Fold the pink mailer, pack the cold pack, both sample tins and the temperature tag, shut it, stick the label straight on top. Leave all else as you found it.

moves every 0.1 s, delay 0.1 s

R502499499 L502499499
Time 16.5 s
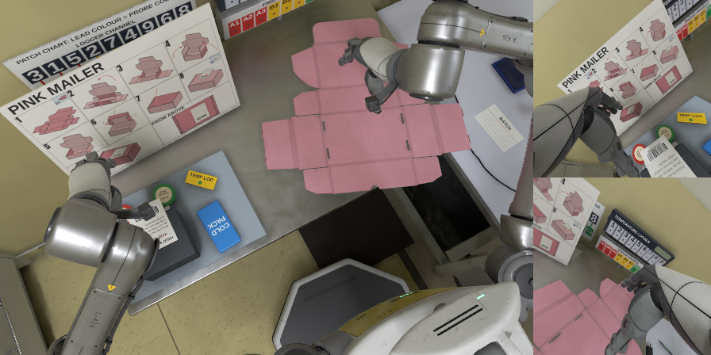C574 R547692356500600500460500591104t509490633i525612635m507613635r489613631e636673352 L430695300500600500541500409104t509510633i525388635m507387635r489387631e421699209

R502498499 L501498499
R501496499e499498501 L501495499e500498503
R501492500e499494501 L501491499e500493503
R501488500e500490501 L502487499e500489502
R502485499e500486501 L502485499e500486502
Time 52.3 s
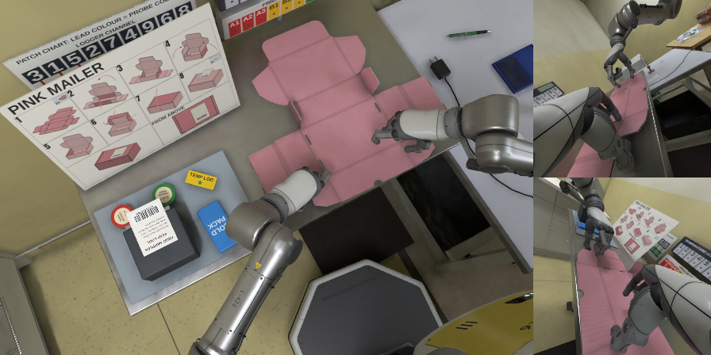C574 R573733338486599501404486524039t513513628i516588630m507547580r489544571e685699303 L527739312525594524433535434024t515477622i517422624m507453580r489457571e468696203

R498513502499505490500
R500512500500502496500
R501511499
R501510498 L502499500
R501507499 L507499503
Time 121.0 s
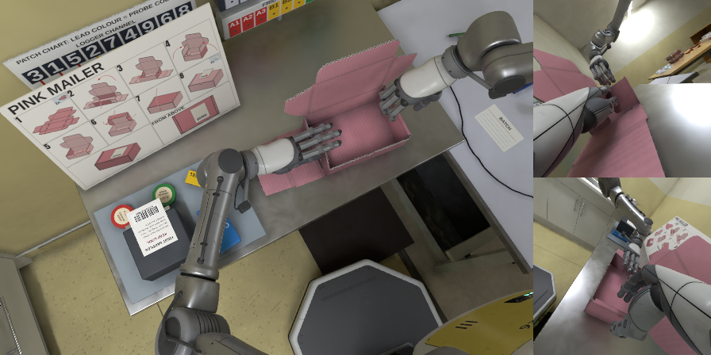C574 R578717354501600500403501477044t514521634i525581635m506581635r488582631e680633348 L523746333552583519424556467040t531395600i529343602m505334610r481343605e470696234

R500499497500540501500 Lt500500501
R500501498500543501500 Li501504504
R500500498501543501500 Li501504504
R500500499501543500500 Li501503503
R499501499501543500500 Lt500501501i501503503
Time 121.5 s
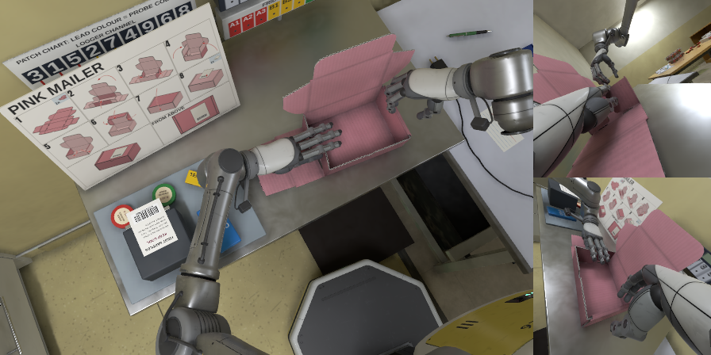C574 R578716353500600499411500546044t514521634i525581635m506581635r488582631e689651339 L523746333552583519424556467039t530395601i529345604m505334610r481343604e470696234

R499501499501543500500
R500501499501534500500 Li501503503
R500500499501518499500 Lt500500499i501503503
Lt500500499i500503503r500502502
Li500502502
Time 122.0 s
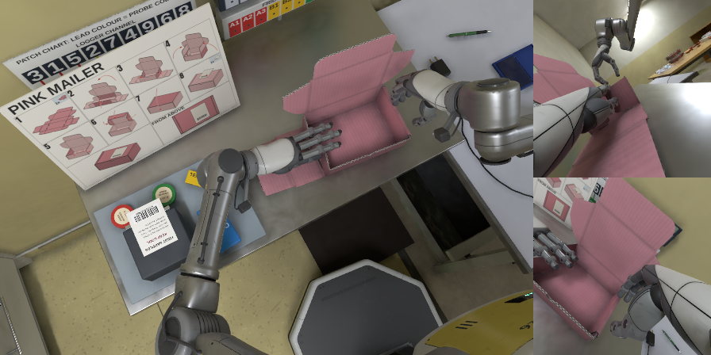C574 R578716353499600499448500585044t514521634i525581635m506581635r488582631e681670335 L523746333552583519424556467039t530396601i529347606m505334610r481343604e470696234

hold
R500500499 Lt499502503i501501502
Lt500499500r501501502
hold
hold
R500500498 Lr500502502
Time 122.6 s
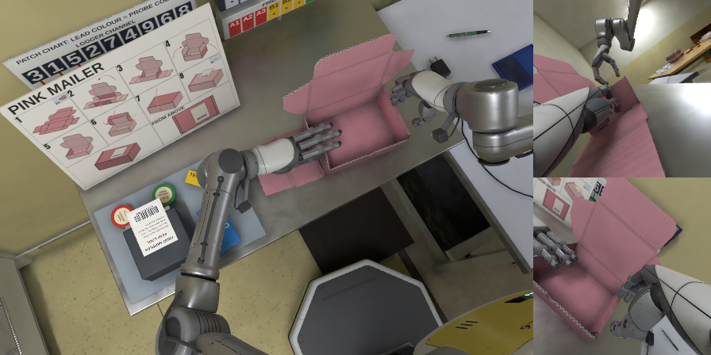C574 R578716353500600500447500585044t514521634i525581635m506581635r488582631e681670335 L523746333552583520424556467040t530396602i529345605m505334610r481343605e470696234

Lt500501501i500502503
hold
Lt500501500
Lt500499499
R501500500500501500500 Li500505505
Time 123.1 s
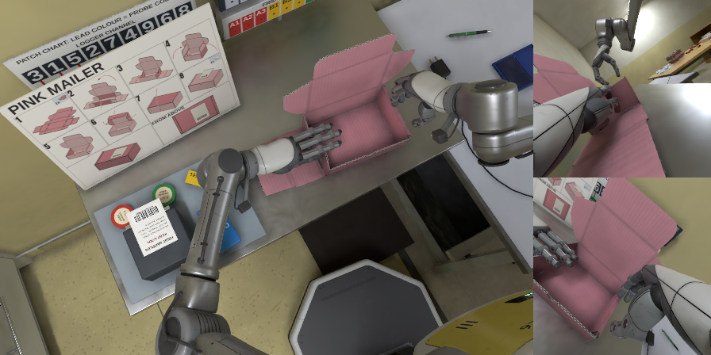C574 R578716353500600500447500585044t514521634i525581635m506581635r488582631e680670335 L523746333552583519424556467041t530396602i529343603m505334610r481344606e470696234

R500501500501506500500
R499504501501512501500 Li501504504r499500501
R497505501501515501500 Lt500501501i501502502
R497505502501516500500e482514499
R497505502501516500500 Lr499504504
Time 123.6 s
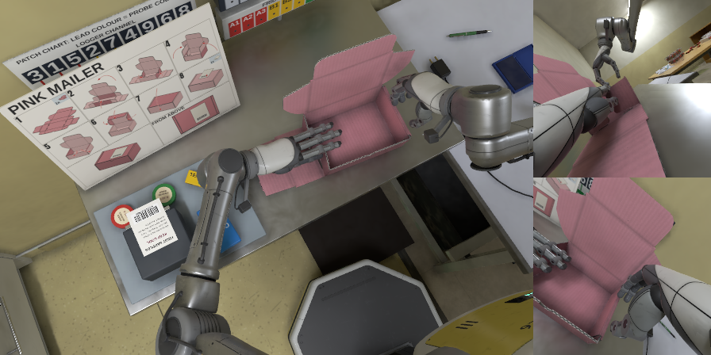C574 R577718353498600501460499592044t514521634i525581635m506581635r488582631e677675333 L523746333552583520424556467039t530395601i529346606m505334610r481341603e470696234

R498506502501515500500 Lr500505505
R499509501501510500500 Lt500500499r499503503
R500510500 Lr499501500
R501512499 Lr499500500
R501517499
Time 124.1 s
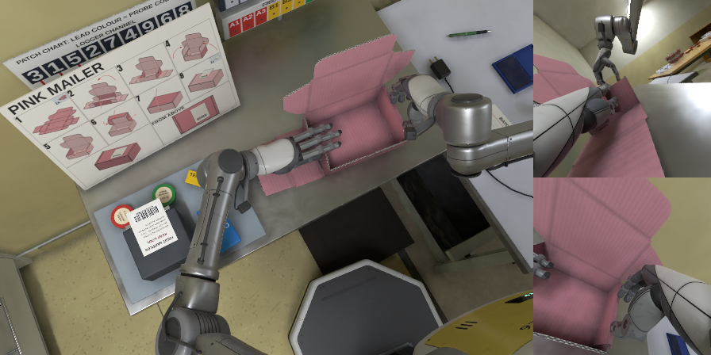C574 R576720355498600502479498598045t514520634i525581635m506581635r488582631e671680332 L523746332552583520424556467040t530396601i529345605m505334610r480345606e470696234

R501518499 Lt500499500r500501501
R501516499501501499500t500499501 L500501500r501500500
R501503500t500503501i500497500m500499500e499500501 L500491501
R501488500t500508500i500495500m500498500e498495505 L499478500i502502503
R500484499t500510499i500493499m500497499e499495505 L496461499500498502500i501500501
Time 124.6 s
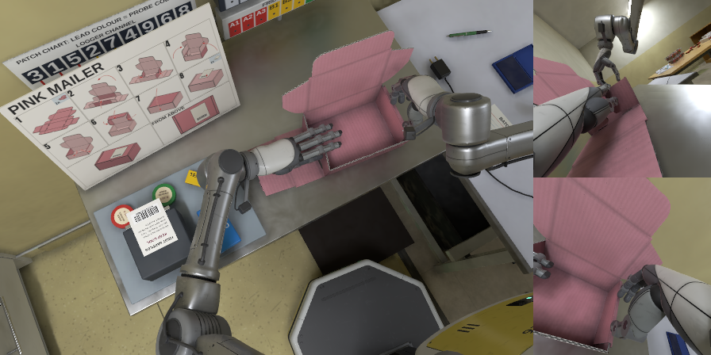C574 R576720354499600501479499598044t514521633i525582635m506581635r488582631e670680332 L523745332552583519424555467039t530395601i529347606m505334610r481344606e469695234

Rt499497500i500502500m500501500 L490449496499497504500i500498498r500499499
L480447492498495507500
L469452491497492511500i499499498e466462487
L463457492496490512500e466458486
L463460493496491512500
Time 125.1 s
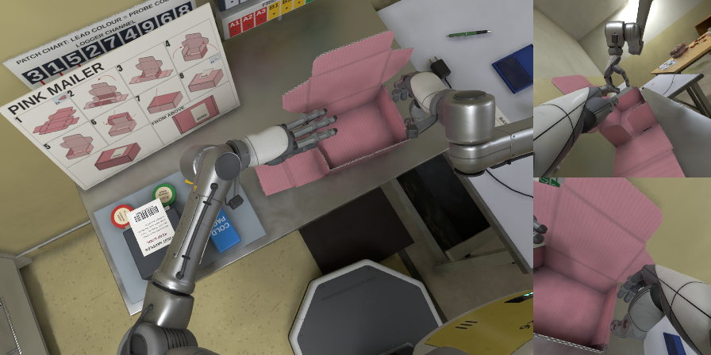C574 R576716354499600502480498598043t514521634i525581635m506581635r488582631e670679334 L514723330541589520421546459039t531395601i529346605m505334610r481343605e456682228

L476474495497494508500
L491489497
hold
hold
hold
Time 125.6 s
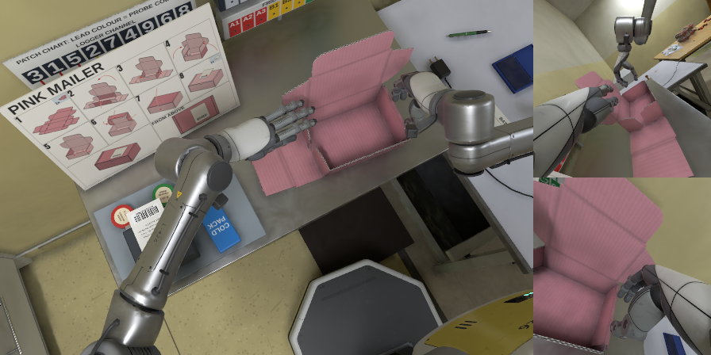C574 R576717354499600502480498598044t514521634i525581635m506581635r488582631e670679334 L503712328529594519420534450039t531395601i529345604m505334610r481343605e447671224

hold
L501499499
hold
L500499498
hold
L501499499
hold
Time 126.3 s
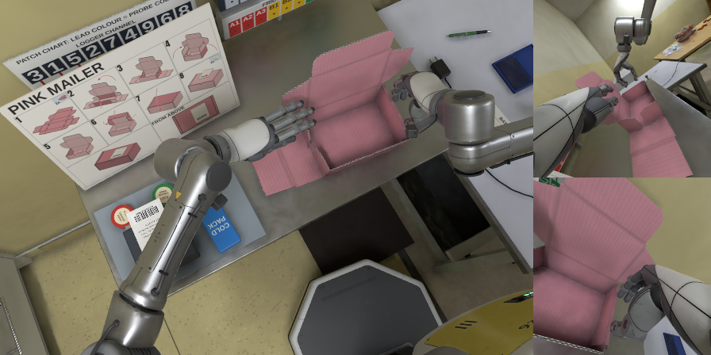C574 R576717354499600502480497598044t514521634i525581635m506581635r488582631e670679334 L503712328529594519420535450039t531395601i529345604m505334610r481343605e447671223

hold
Lt498508508i498504505m500506506r500501501
Lt492537528i494514515m499543525r500518514
Lt485573536i490529524m500595513r504573523
Lt482595524i490531521m502603472r507605489
Lt487579506i494528515m503568450r507586451
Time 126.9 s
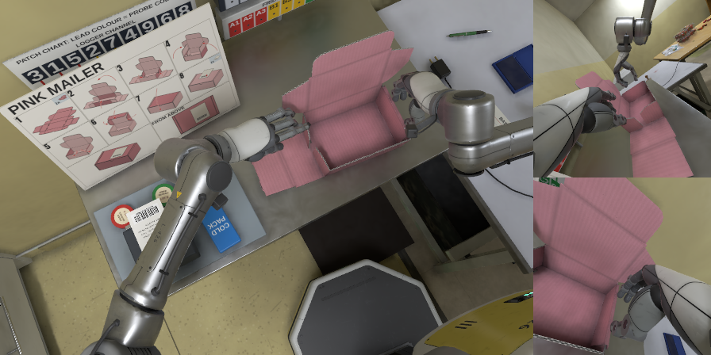C574 R576717354499600502480497598044t514521634i525581635m506581635r488582631e670679334 L503712328529594519420535450041t519446634i520367624m504410633r484395629e447671224

Lm502523462r504538449
Lt497520495
Lt499507498m500501493r501501493
Lm500500495r500499496
R501505500500499501500 Lr500499497
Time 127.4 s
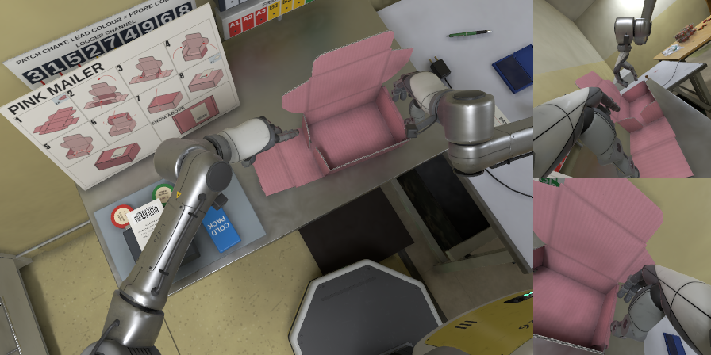C574 R576717354499600502480497598044t514521634i525581635m506581635r488582631e670679334 L503712328529594519420535450074t509510633i517387634m506453582r490457574e447671224

R502511500501498501500
R502514499501498500500
R501513499
R501513499
R501517499t500500501
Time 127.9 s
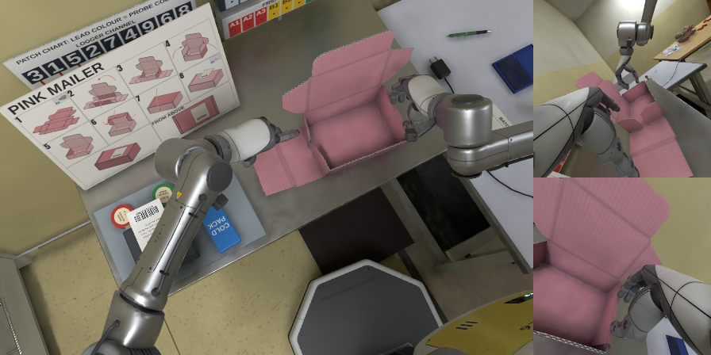C574 R576720355499600503478497597044t514521633i525581635m506581635r488582631e671680332 L503712328529594519420535450074t509510633i517388634m506453580r490456572e447671224

R501518499
R501516500
R501503500e500500500
R501488500t499498502e500495504
R501485500
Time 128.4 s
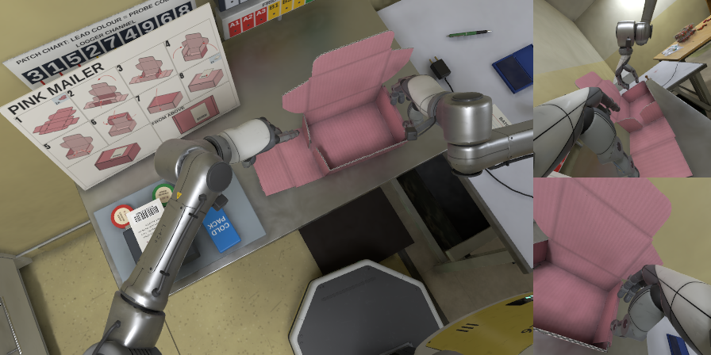C574 R576720354499600501477499597043t514522634i525581635m506581635r488582631e671680333 L503713328529594519420535450074t509510633i517388634m506453580r490456572e448671224

R502488498t500499500
hold
Rt500501499
hold
R500500500
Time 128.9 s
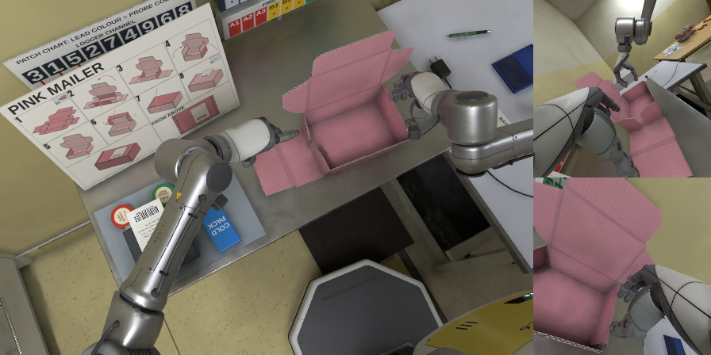C574 R576717354499600503478497597045t514520634i525581635m506581635r488582631e671679333 L503712328529594519420535450074t509510633i517388634m506453580r490456572e447671223

hold
hold
hold
R502498499
hold
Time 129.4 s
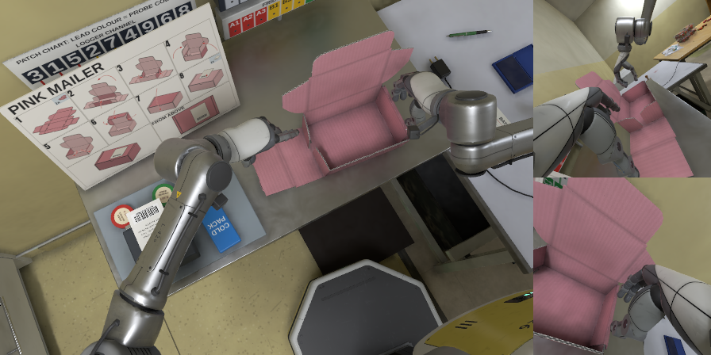C574 R576717354499600503478497597044t514521634i525581635m506581635r488582631e671679333 L503712328529594519420535450074t509510633i517388634m506453580r490456572e447671223

hold
hold
R500506499499502500500
R500512498499503500500
R500514498
R500512499500501500500
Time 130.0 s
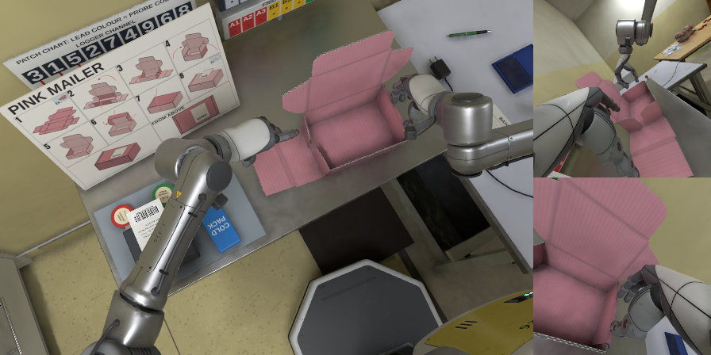C574 R576720354499600502480498598044t514521634i525581635m506581635r488582631e670680332 L503712328529594519420535450074t509510633i517388634m506453580r490456572e447671224

R501512499
R501516499
R501517500
R501514500
R502500500e501499502
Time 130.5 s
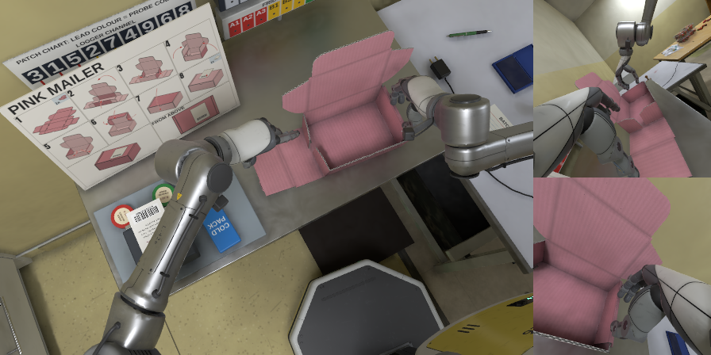C574 R576721354499600501480498598044t514521633i525581635m506581635r488582631e670681332 L503712328529594519420535450074t509510633i517388634m506453580r490456572e448671224

R502486499t500500502e499494506
R501484500t500499502
R501488498t500499500
Rt500500499
hold
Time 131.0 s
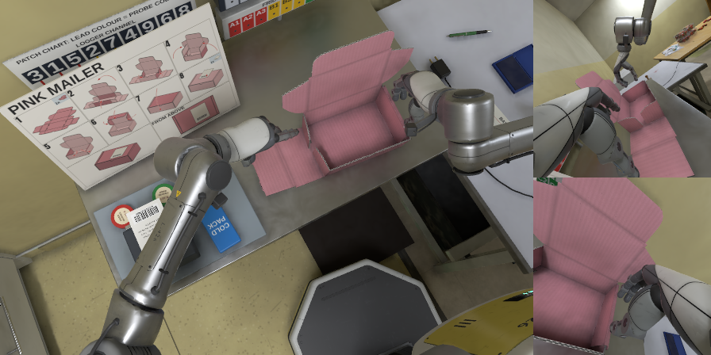C574 R576716354499600502481498598045t514520635i525581635m506581635r488582631e670679334 L503712328529594519420535450074t509510633i517388634m506453580r490456572e447671224

hold
hold
hold
hold
R501505499
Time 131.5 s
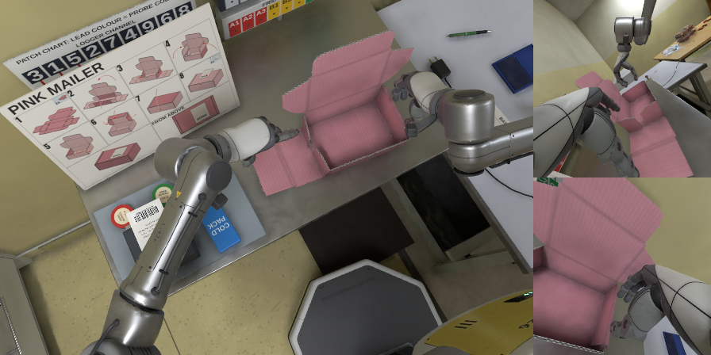C574 R576716354499600502481498598045t514520634i525581635m506581635r488582631e670679333 L503712328529594519420535450074t509510633i517388634m506453580r490456572e447671224

R501512499500499500500
R501514500
R501513500
R501512499
R501516499
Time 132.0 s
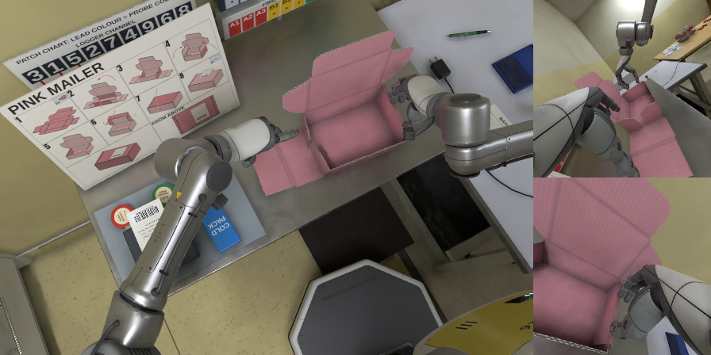C574 R576720354499600502480498598045t514520633i525581635m506581635r488582631e670681332 L503712328529594519420535450074t509510633i517388634m506453580r490456572e447671224

R501517500
R501514500t500500501
R501500500t500501502e500499501
R501486499e499494506
R501484499
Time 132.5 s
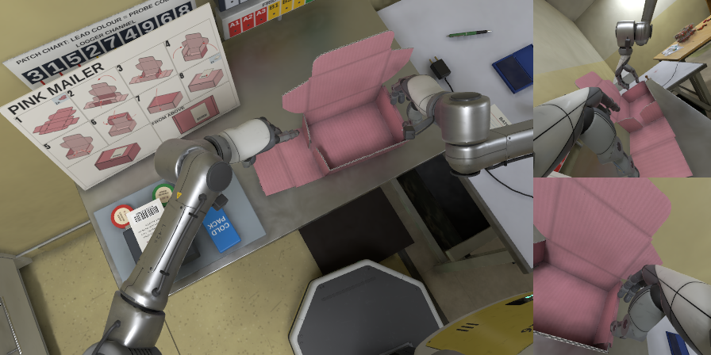C574 R576719355500600501480499598044t514521635i525581635m506581635r488582631e670680333 L503713329529594519420535450074t509510633i517388634m506453580r490456572e448671224

hold
R502496497t500500499
hold
hold
Rt500499500
